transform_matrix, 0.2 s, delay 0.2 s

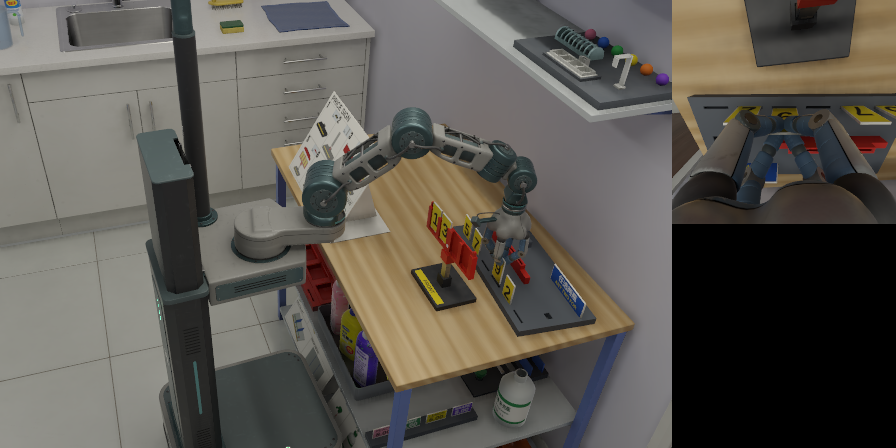R 644 -250 925, 1 0 -100, 80 60 0, 5, tips 0 -11 157, 12 0 156, 0 12 156, -13 0 157. Base. Camera -338 -1370 2093, 32 73 -61, 93 -38 4
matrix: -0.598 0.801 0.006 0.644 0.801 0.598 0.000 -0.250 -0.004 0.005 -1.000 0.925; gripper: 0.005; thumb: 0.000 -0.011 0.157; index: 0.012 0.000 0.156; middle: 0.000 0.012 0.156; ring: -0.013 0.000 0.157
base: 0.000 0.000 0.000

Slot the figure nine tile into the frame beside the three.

matrix: -0.602 0.798 0.014 0.643 0.799 0.602 -0.004 -0.249 -0.012 0.009 -1.000 0.932; gripper: 0.000; thumb: 0.000 0.003 0.149; index: -0.007 0.000 0.144; middle: 0.000 -0.008 0.143; ring: 0.009 0.000 0.143
